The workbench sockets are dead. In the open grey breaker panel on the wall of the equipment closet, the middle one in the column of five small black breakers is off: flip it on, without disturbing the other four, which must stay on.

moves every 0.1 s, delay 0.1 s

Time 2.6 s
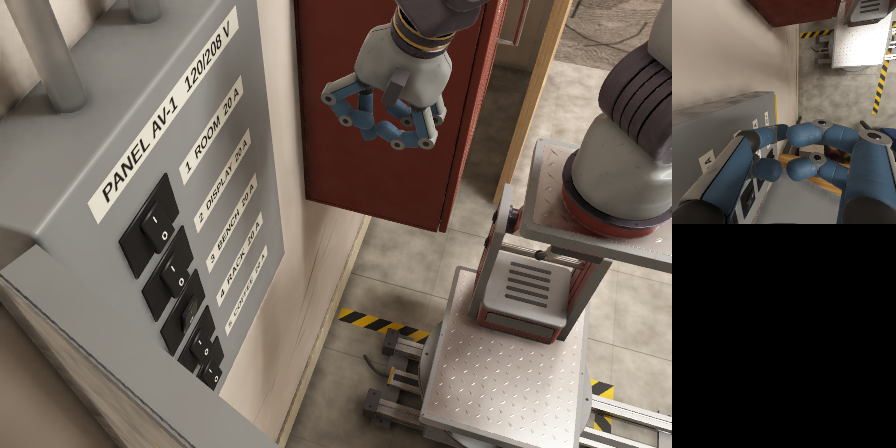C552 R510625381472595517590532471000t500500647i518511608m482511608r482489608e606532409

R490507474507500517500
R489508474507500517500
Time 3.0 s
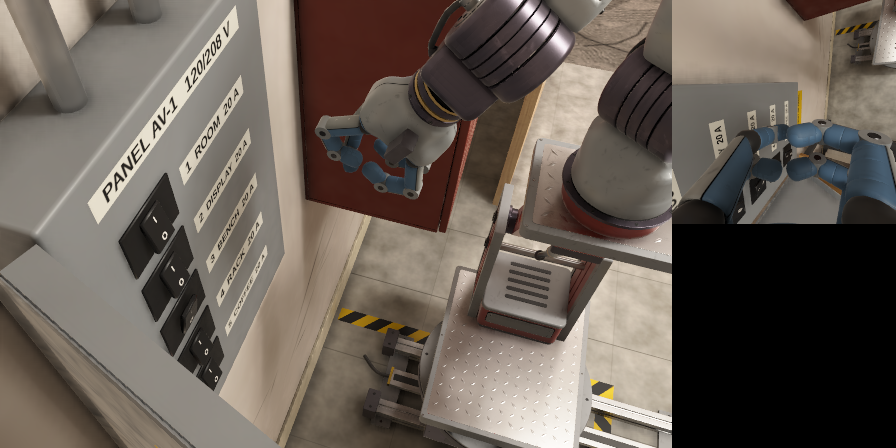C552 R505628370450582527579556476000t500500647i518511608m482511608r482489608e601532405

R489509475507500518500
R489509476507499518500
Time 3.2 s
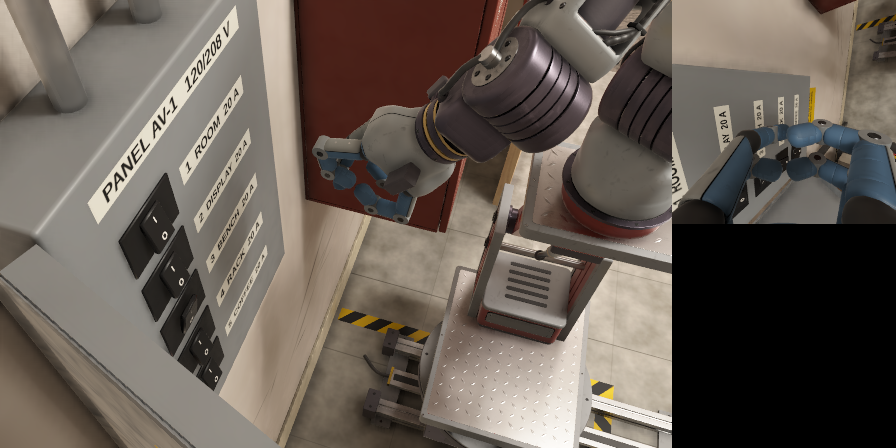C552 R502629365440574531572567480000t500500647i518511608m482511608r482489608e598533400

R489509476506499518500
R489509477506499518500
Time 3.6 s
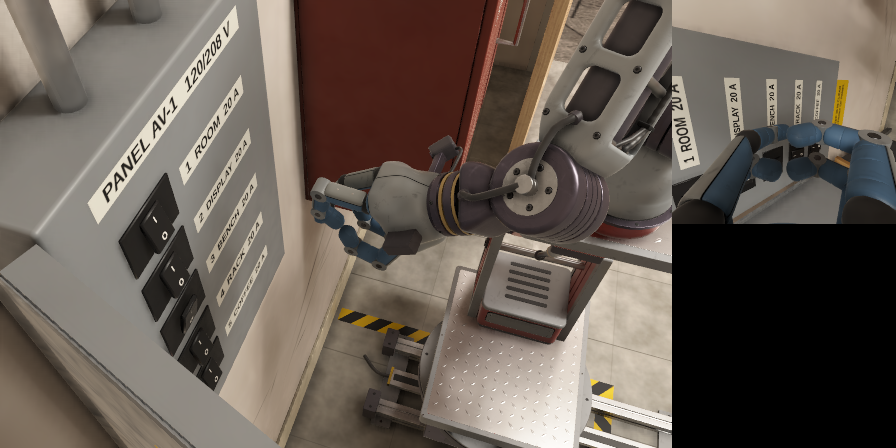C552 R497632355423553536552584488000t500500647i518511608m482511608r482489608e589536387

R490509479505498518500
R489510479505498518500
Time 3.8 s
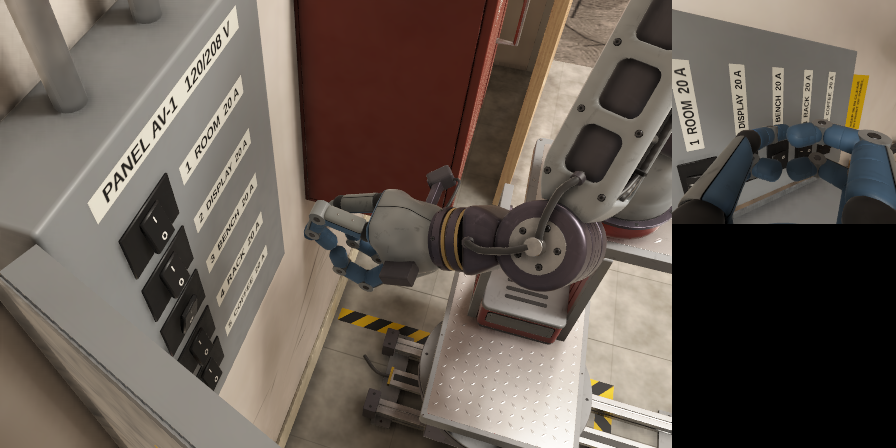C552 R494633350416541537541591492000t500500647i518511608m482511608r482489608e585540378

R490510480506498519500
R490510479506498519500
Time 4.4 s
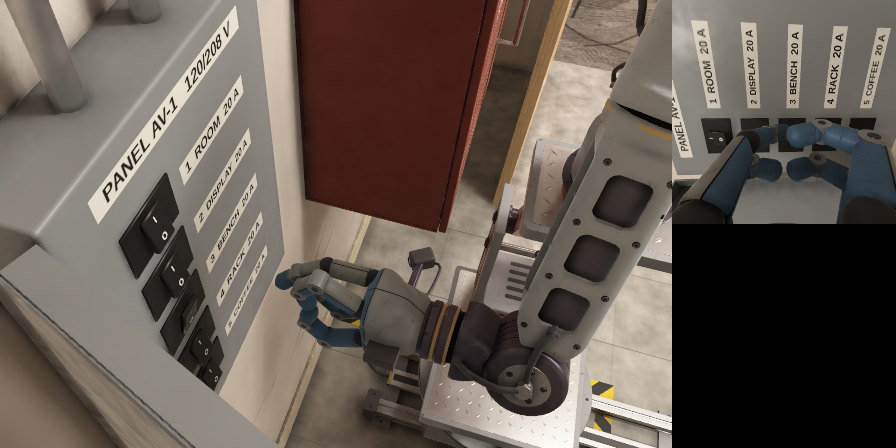C552 R487638337406501535502600503000t500500647i518511608m482511608r482489608e571556354

R485511483505497518500
R485510484505497517500
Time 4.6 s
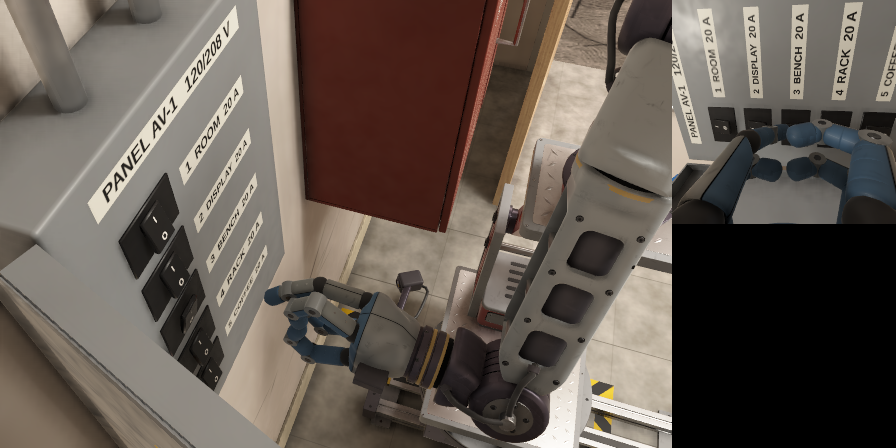C552 R485640333406488533489599506000t500500647i518511608m482511608r482489608e566564347

R486508488504498515500
R489506491503498511500
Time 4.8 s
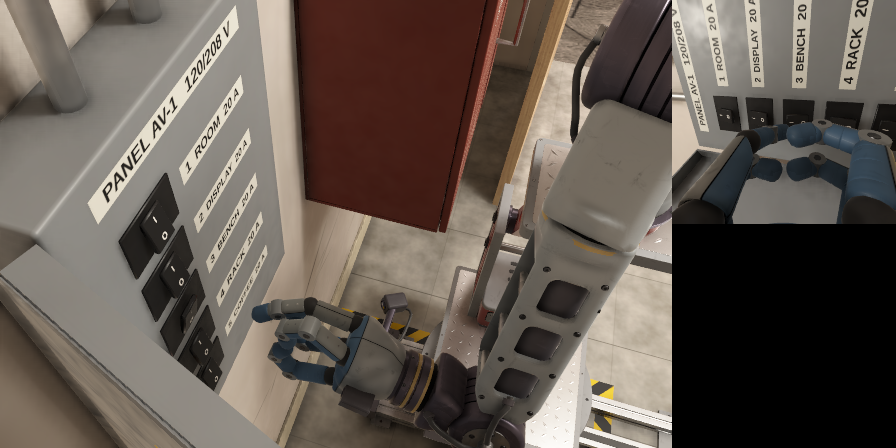C552 R481642329408475531477597509000t500500647i518511608m482511608r482489608e561572342

R491505494502498508500
R495502497
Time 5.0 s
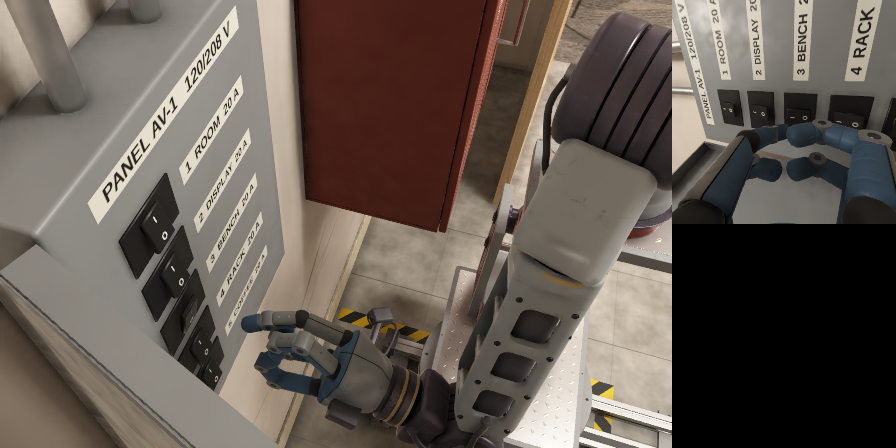C552 R479643327410466529468594511000t500500647i518511608m482511608r482489608e557578339

hold
R500500500
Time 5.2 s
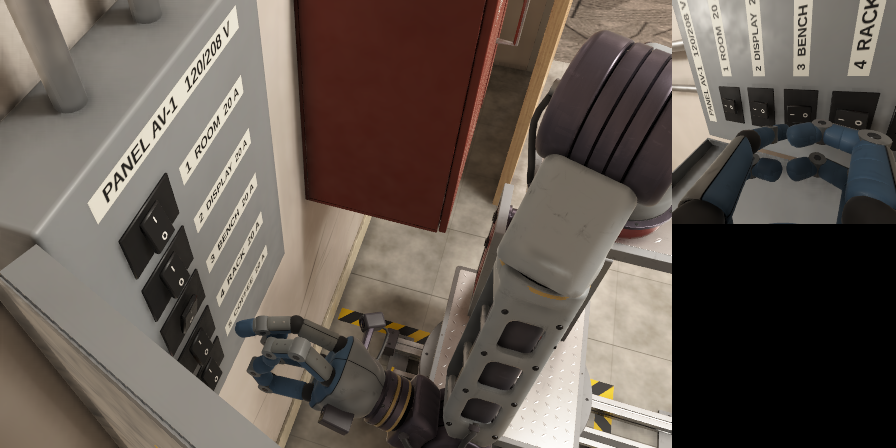C552 R478643326411463528465593511000t500500647i518511608m482511608r482489608e555581339

hold
hold
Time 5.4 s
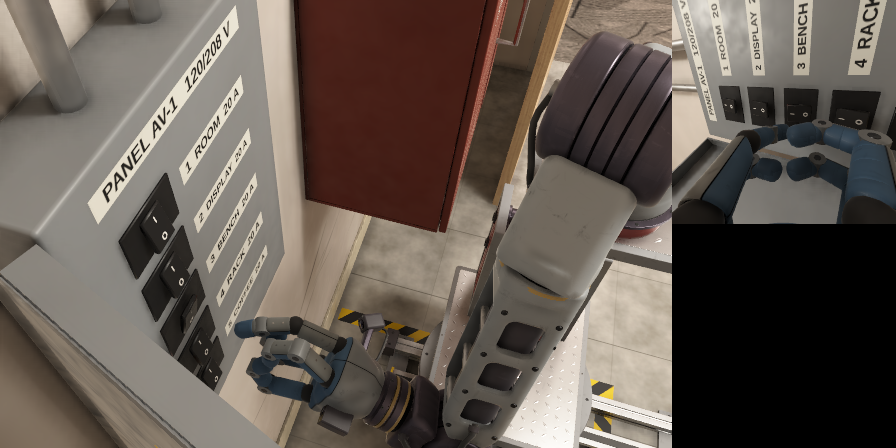C552 R478643326411463528465593511000t500500647i518511608m482511608r482489608e555581339

R497499501
R493497502500500501500
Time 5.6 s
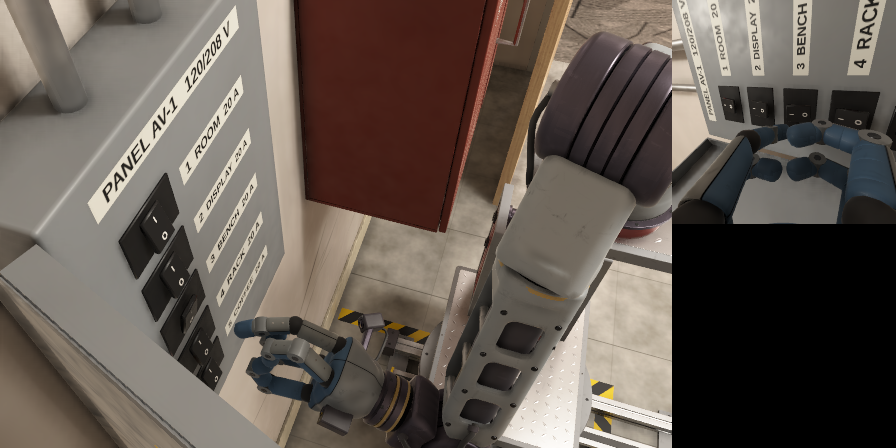C552 R477643326411463528465593511000t500500647i518511608m482511608r482489608e555581339

R487495503
R483495504
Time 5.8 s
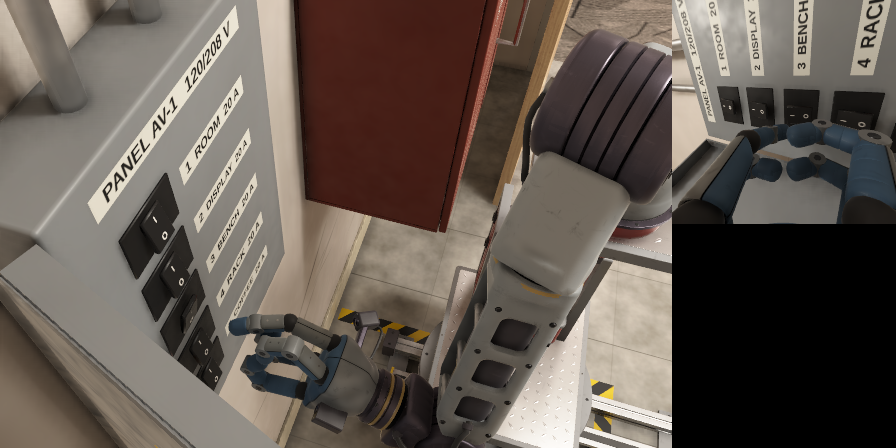C552 R476643326412462528464593511000t500500647i518511608m482511608r482489608e555581339

R481496506
R483497506
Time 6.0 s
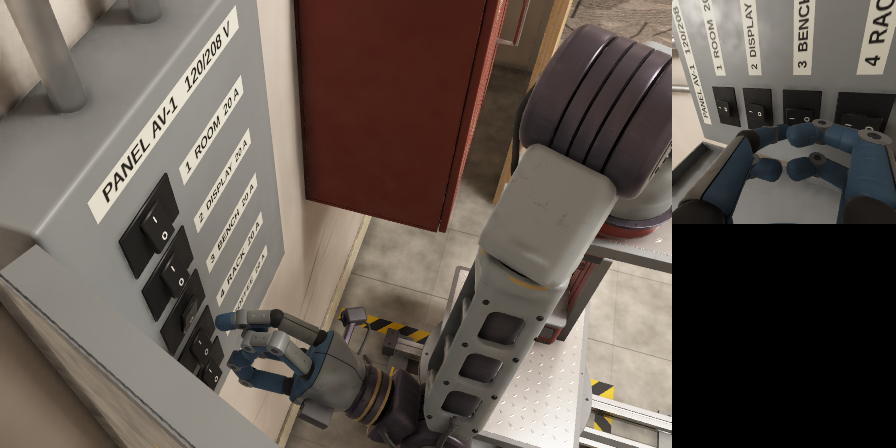C552 R472641327412462528464593511000t500500647i518511608m482511608r482489608e553581341

R487499505
R491500503
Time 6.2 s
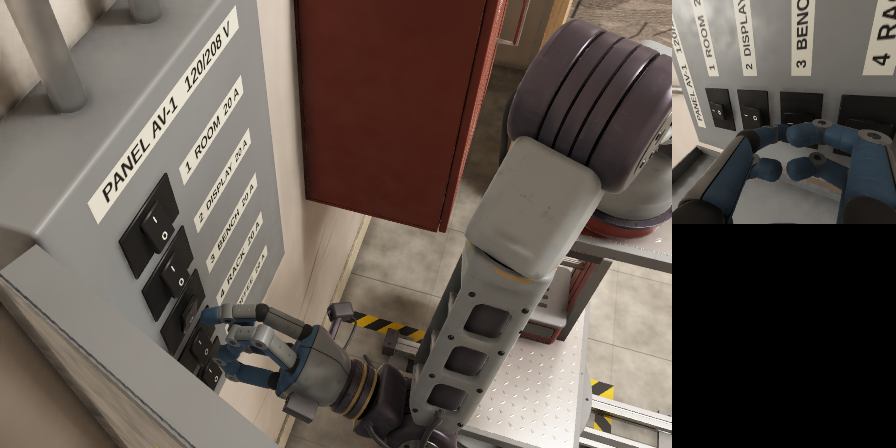C552 R468641329412462528464593511000t500500647i518511608m482511608r482489608e551581342

R493500502
R494500502
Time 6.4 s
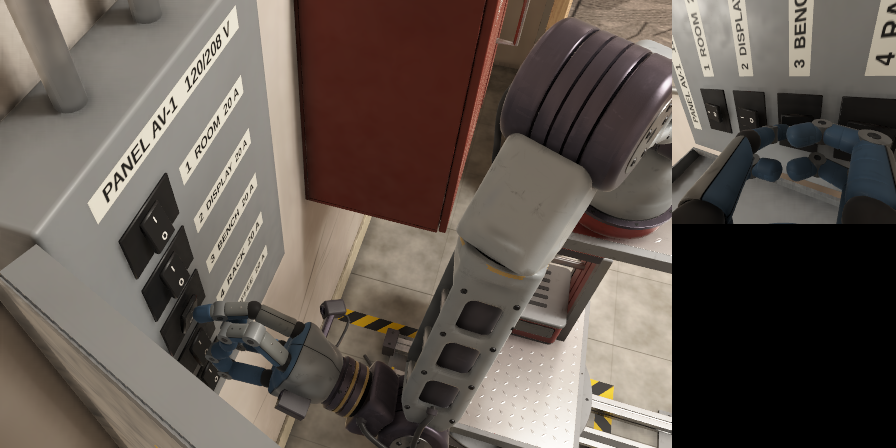C552 R467641329412462528464593511000t500500647i518511608m482511608r482489608e550581343

R493500502
R491500502
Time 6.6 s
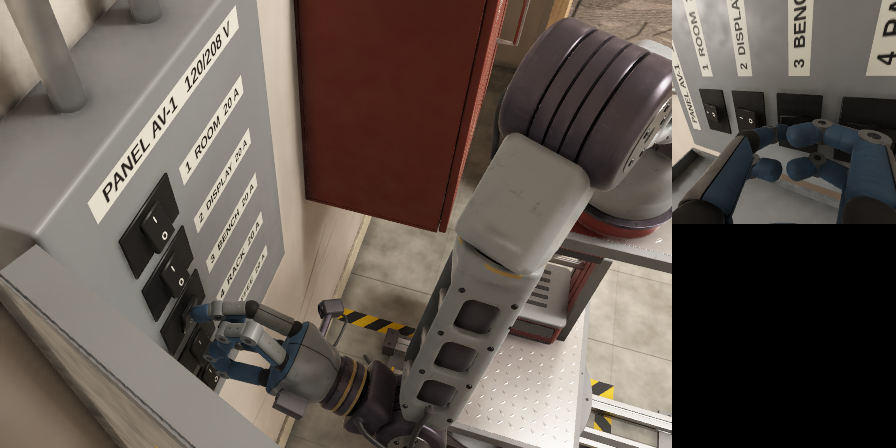C552 R466641329412462528464592511000t500500646i518511608m482511608r482489608e549581343

R490500503
R489500504
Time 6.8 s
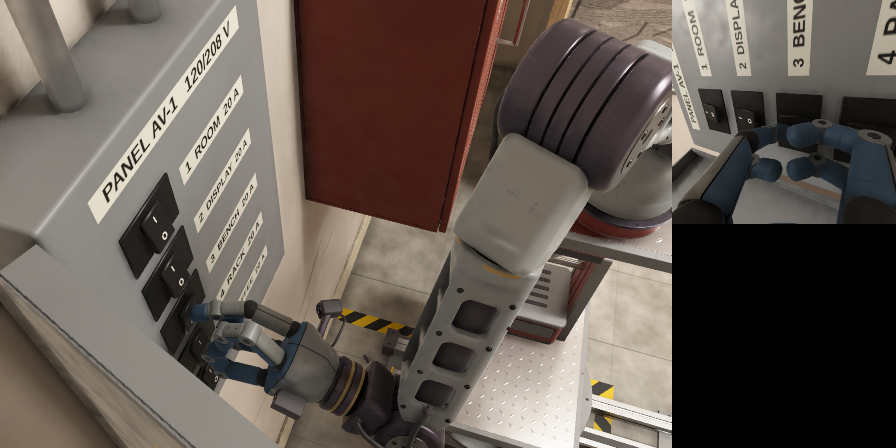C552 R465641329412462528464593511000t500499647i518511608m482511608r482489608e549581343

hold
hold
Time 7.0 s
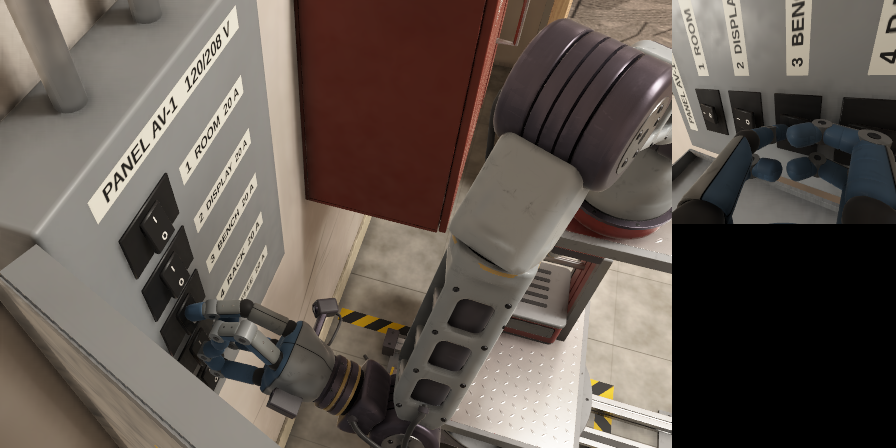C552 R465641329412462528463592511000t500499647i518511608m482511608r482489608e548582344

R500499500
R509499498t501502500
R523499493
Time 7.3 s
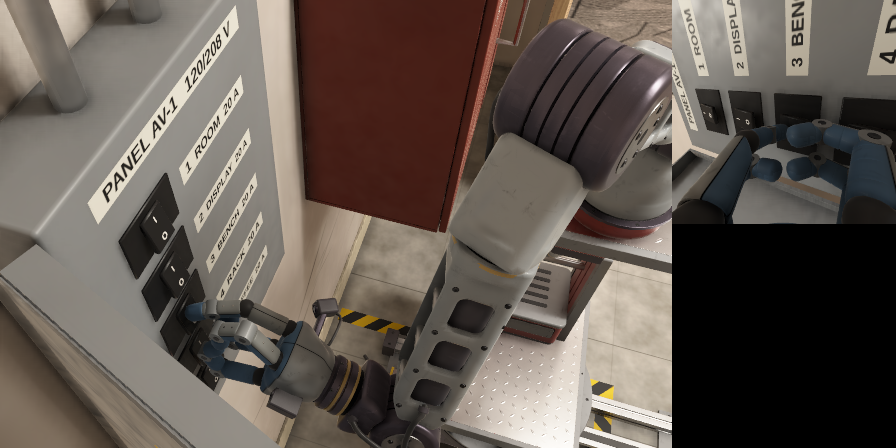C552 R465641329412462528464593511000t500499647i518511608m482511608r482489608e549581344

R536500488t500501500
R543500485501500499500
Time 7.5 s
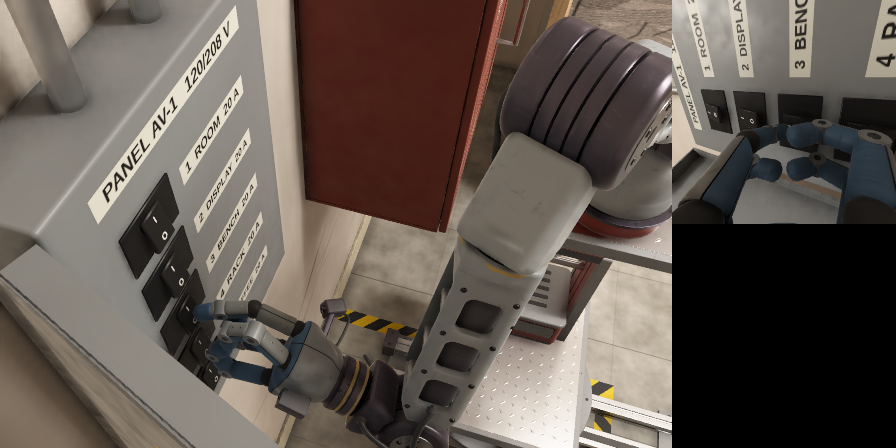C552 R469641329412462528464593511000t501500647i518511608m482511608r482489608e551581343

R545500485t500499500
R545500485
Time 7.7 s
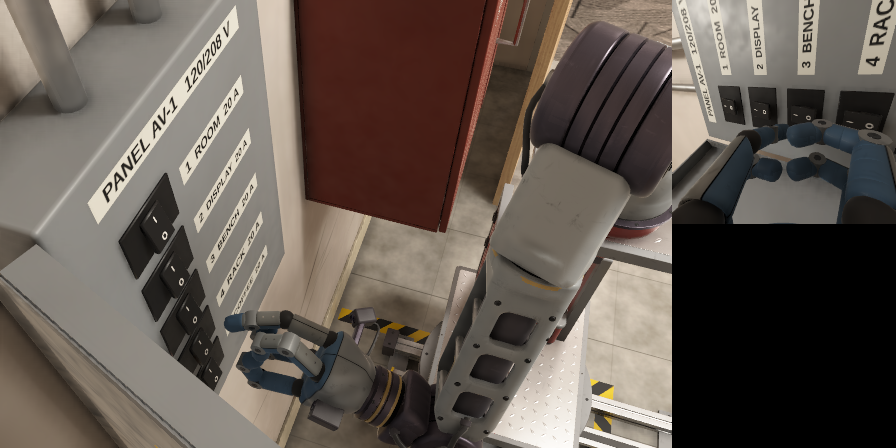C552 R478641325411463527464593512000t500501647i518511608m482511608r482489608e556579340

R544500485
R539499487
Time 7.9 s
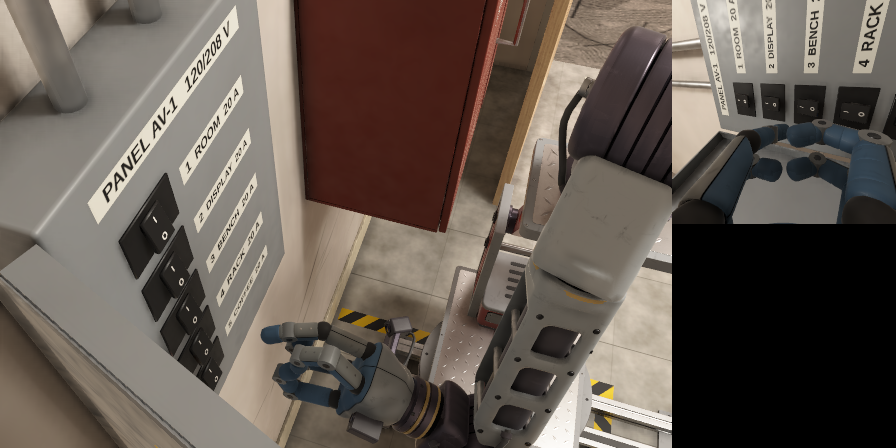C552 R487641322411463527465593512000t500500647i518511608m482511608r482489608e562578336

R532500489
R523500493
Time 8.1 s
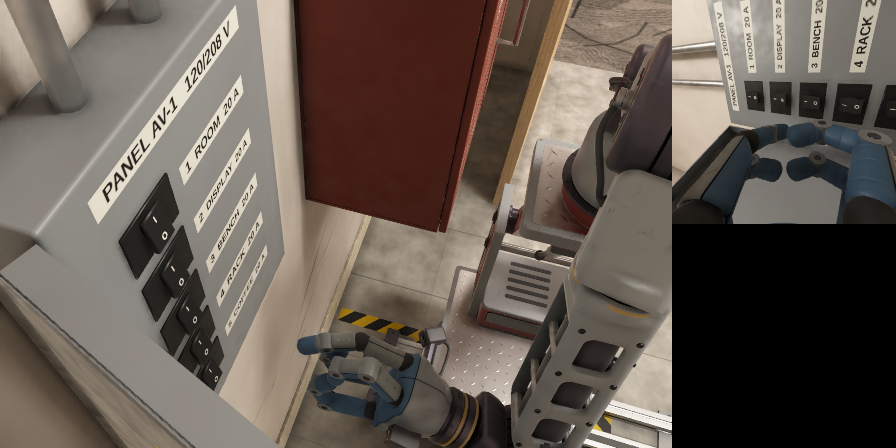C552 R496641320411463527465593512000t501500647i518511608m482511608r482489608e568577334

R515500495
R507500497
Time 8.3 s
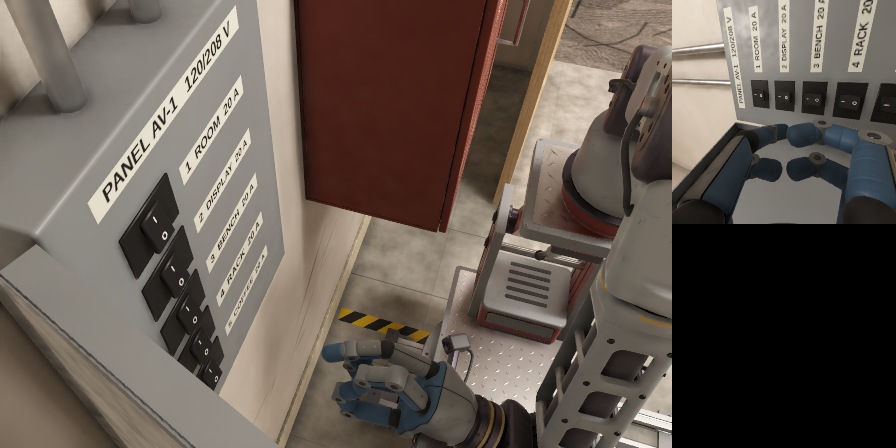C552 R501641318411463527465593512000t501500647i518511608m482511608r482489608e571577332

R502500499
hold
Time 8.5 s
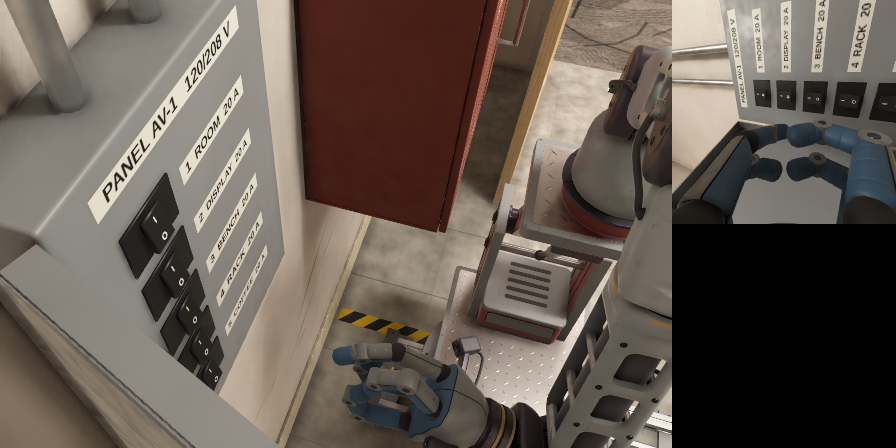C552 R503641317411463527465593512000t501500647i518511608m482511608r482489608e573577331

hold
Rt500497502i500501504m500501504r500499504
Rt504479506i500509521m500510521r500490521
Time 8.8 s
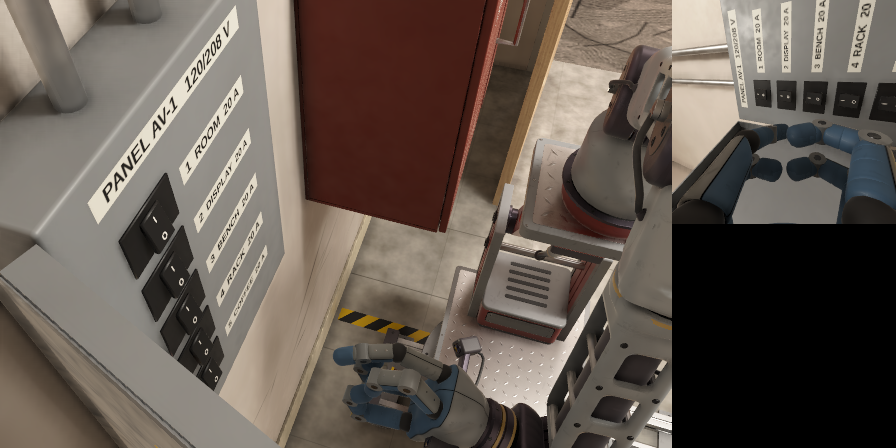C552 R503641317411463527465593512000t501500647i518511608m482511608r482489608e573577331

Rt510455507i500533537m500534537r500466537
Rt515438500i500550534m500551534r500450534
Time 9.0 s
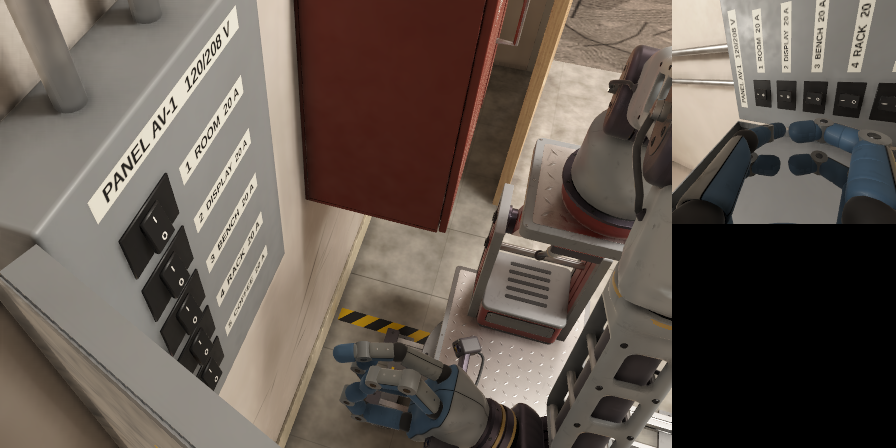C552 R503641317411463527465593512024t504480653i518520628m482520629r482480629e573577331

Rt512448495i500553518m500554518r500447518
Rt506467492
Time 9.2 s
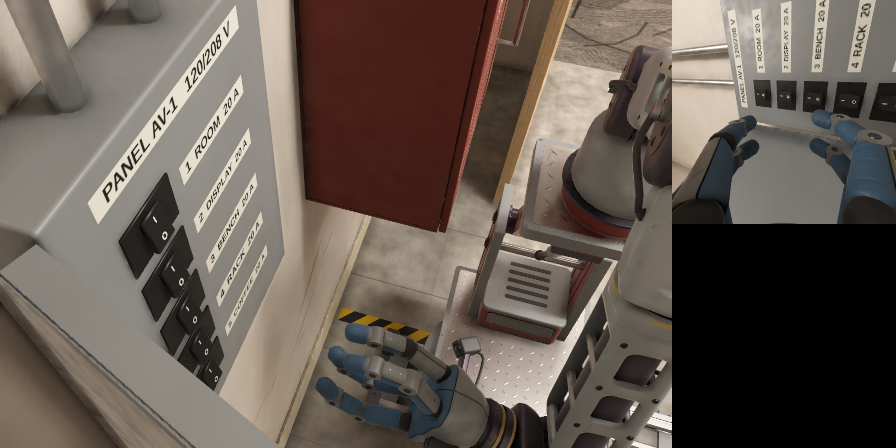C552 R503641317411463527465593512083t512449653i518548647m482548647r482452647e573577331

Rt505486495i500517498r500482498
Rt503495498i500506499r500494499
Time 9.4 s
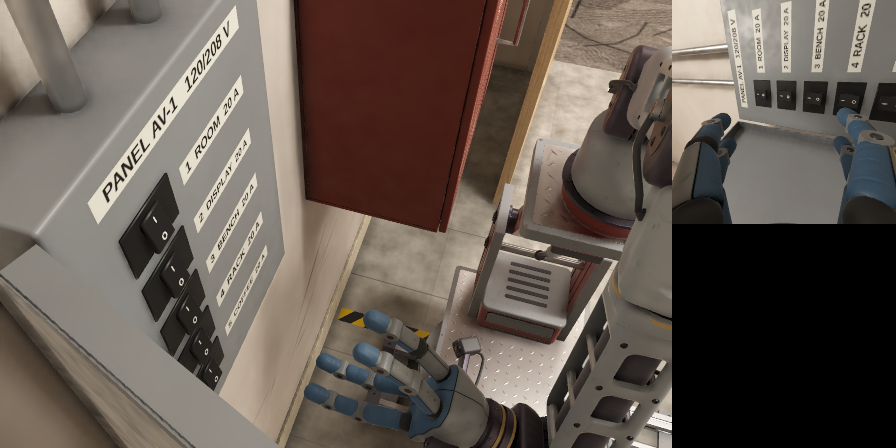C552 R503641317411463527465593512125t516429648i518570647m482571647r482430647e573577331

hold
hold
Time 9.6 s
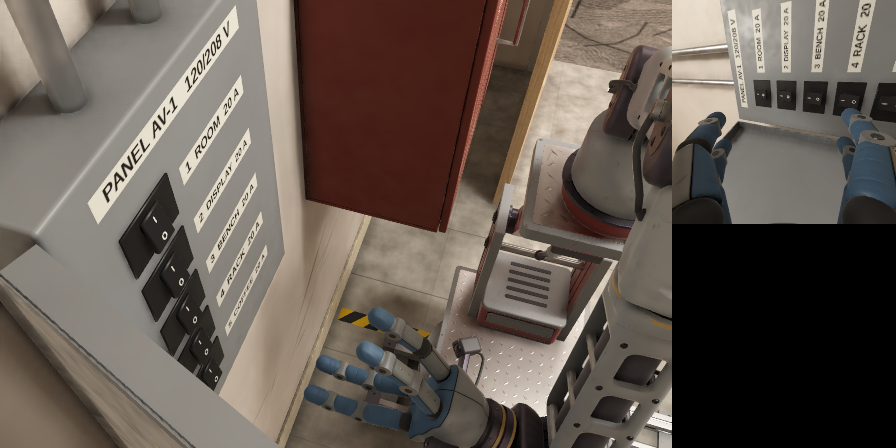C552 R503641317411463527465593512126t518426647i518574646m482573647r482426646e573577331

hold
hold
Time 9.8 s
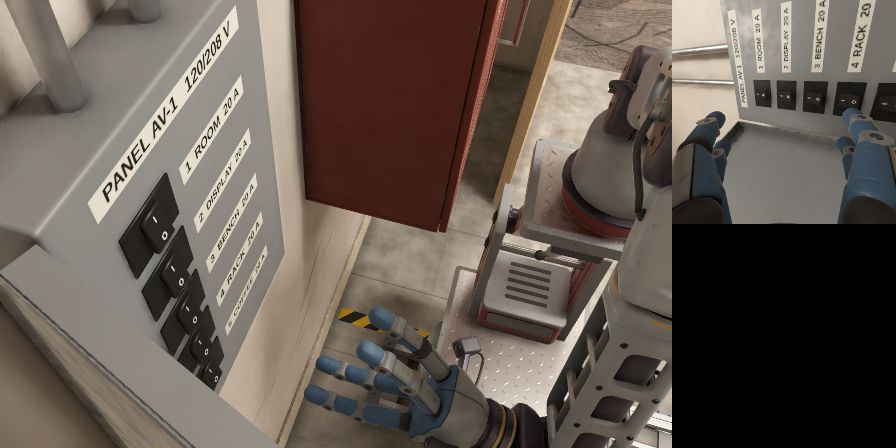C552 R503641317411463527465593512126t518426647i518574646m482573647r482426646e573577331

hold
hold
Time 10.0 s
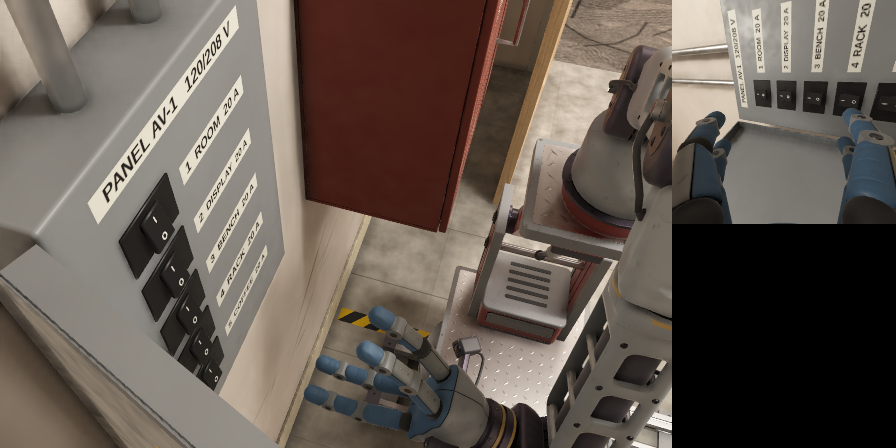C552 R503641317411463527465593512126t518426647i518574646m482573647r482426646e573577331

hold
hold
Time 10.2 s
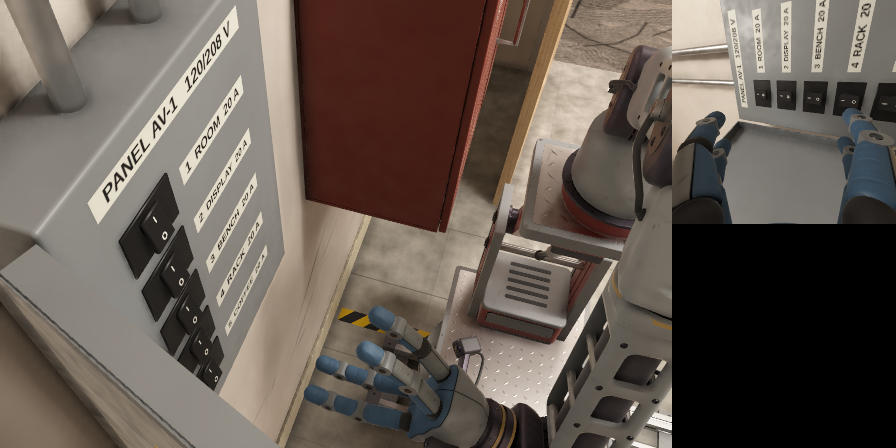C552 R503641317411463527465593512126t518426647i518574646m482573647r482426646e573577331

done
